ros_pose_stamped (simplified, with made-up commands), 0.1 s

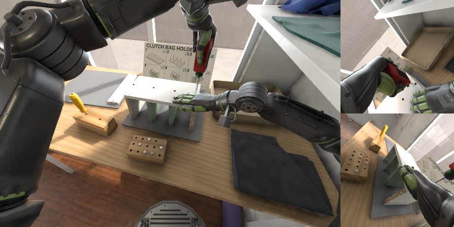R 435 -94 139, 14 16 -98, 60 77 22, 30, tips 55 104 75, 27 143 97, 4 154 101, -18 145 97, -39 121 88. L 537 -112 334, 0 -1 -100, -83 56 -1, 35, tips 19 -23 124, 20 -73 125, 4 -72 125, -12 -67 121, -27 -68 109. Base. Head 0 47. Camera 96 -1 524, 68 0 -73, 0 -100 0
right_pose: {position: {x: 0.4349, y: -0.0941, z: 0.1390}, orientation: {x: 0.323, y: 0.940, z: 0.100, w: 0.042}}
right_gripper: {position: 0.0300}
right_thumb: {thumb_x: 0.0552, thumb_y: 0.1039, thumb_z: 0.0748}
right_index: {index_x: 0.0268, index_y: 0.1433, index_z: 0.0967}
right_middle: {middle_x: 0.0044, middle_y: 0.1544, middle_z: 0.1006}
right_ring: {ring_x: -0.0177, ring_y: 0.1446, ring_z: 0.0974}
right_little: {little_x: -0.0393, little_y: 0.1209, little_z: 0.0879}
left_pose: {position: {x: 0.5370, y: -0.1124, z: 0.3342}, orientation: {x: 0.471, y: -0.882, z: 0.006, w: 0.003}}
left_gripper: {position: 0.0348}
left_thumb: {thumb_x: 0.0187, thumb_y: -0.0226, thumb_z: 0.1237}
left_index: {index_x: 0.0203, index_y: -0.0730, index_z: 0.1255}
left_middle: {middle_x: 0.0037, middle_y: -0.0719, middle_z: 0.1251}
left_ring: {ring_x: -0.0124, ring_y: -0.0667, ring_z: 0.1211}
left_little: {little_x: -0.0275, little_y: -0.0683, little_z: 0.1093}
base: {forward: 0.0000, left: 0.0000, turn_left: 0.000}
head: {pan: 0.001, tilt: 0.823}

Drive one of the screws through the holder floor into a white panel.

right_pose: {position: {x: 0.4308, y: -0.0980, z: 0.1205}, orientation: {x: 0.323, y: 0.945, z: 0.055, w: 0.017}}
right_gripper: {position: 0.0151}
right_thumb: {thumb_x: 0.0548, thumb_y: 0.1041, thumb_z: 0.0748}
right_index: {index_x: 0.0276, index_y: 0.1397, index_z: 0.1009}
right_middle: {middle_x: 0.0082, middle_y: 0.1252, middle_z: 0.1237}
right_ring: {ring_x: -0.0167, ring_y: 0.1426, ring_z: 0.1004}
right_little: {little_x: -0.0397, little_y: 0.1228, little_z: 0.0849}
left_pose: {position: {x: 0.5381, y: -0.1123, z: 0.3182}, orientation: {x: 0.470, y: -0.882, z: -0.003, w: 0.005}}
left_gripper: {position: 0.0200}
left_thumb: {thumb_x: 0.0208, thumb_y: -0.0675, thumb_z: 0.1031}
left_index: {index_x: 0.0201, index_y: -0.0459, index_z: 0.1172}
left_middle: {middle_x: 0.0045, middle_y: -0.0581, middle_z: 0.1213}
left_ring: {ring_x: -0.0118, ring_y: -0.0625, ring_z: 0.1202}
left_little: {little_x: -0.0274, little_y: -0.0682, little_z: 0.1092}
base: {forward: 0.0000, left: 0.0001, turn_left: 0.000}
head: {pan: -0.001, tilt: 0.822}
